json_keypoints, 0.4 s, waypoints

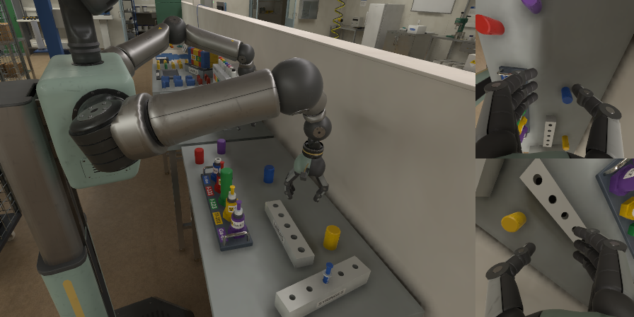R 599 -186 168, -3 2 -100, -71 71 3, 63, tips 0 -41 145, 23 38 147, 0 39 147, -23 39 147. L 621 298 219, 1 0 -100, 99 -13 1, 56, tips 0 38 145, 23 -36 147, 0 -36 147, -23 -36 147. Base. Camera 84 -775 721, 37 79 -49, 91 -41 2
{"right": {"points": [602.4, -187.4, 288.4, 628.2, -214.9, 167.1, 569.4, -156.2, 169.8], "thumb": [0.0, -41.5, 144.6], "index": [23.0, 38.4, 146.6], "middle": [0.0, 39.4, 146.6], "ring": [-23.0, 38.6, 146.7]}, "left": {"points": [620.6, 297.5, 339.4, 659.1, 292.6, 219.7, 583.5, 302.7, 219.2], "thumb": [0.0, 37.7, 144.7], "index": [23.0, -36.0, 146.6], "middle": [0.0, -36.2, 146.9], "ring": [-23.0, -36.1, 146.5]}, "base": [0.0, 0.0, 0.000]}

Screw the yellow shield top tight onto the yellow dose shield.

{"right": {"points": [665.2, -272.3, 257.0, 698.3, -288.6, 135.5, 624.1, -251.5, 138.7], "thumb": [0.0, -41.1, 144.6], "index": [23.0, 38.4, 146.2], "middle": [0.0, 39.3, 146.6], "ring": [-23.0, 38.8, 146.5]}, "left": {"points": [620.5, 297.6, 339.3, 658.6, 292.7, 219.5, 583.7, 302.7, 219.1], "thumb": [0.0, 37.3, 144.6], "index": [23.0, -36.7, 146.8], "middle": [0.0, -35.8, 146.9], "ring": [-23.0, -36.3, 146.6]}, "base": [0.0, -0.1, 0.000]}
